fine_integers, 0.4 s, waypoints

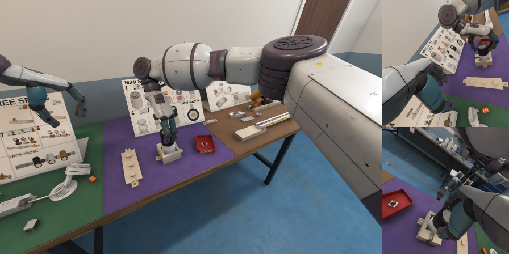R 729 -1 923, -1 1 -100, -97 -23 1, 57, tips 22 19 153, 34 96 154, 9 97 155. L 729 314 1034, -1 0 -100, -81 58 0, 55, tips 22 -20 153, 33 -95 155, 9 -95 155. Base. Camera 262 -16 1260, 82 -15 -56, -18 -98 0
72872,-118,92265,-24618,19475,321,5695,2164,1915,15337,3361,9624,15449,924,9676,15481,72896,31442,103428,14314,-27870,-19,5461,2182,-2035,15320,3346,-9529,15488,895,-9544,15477,0,0,0

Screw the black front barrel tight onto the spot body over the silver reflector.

72726,-44,92360,-30743,6710,145,5718,2157,1933,15338,3357,9685,15444,930,9630,15460,72868,31398,103457,14313,-27873,-8,5466,2169,-2048,15316,3350,-9566,15449,894,-9610,15434,13,-14,-4
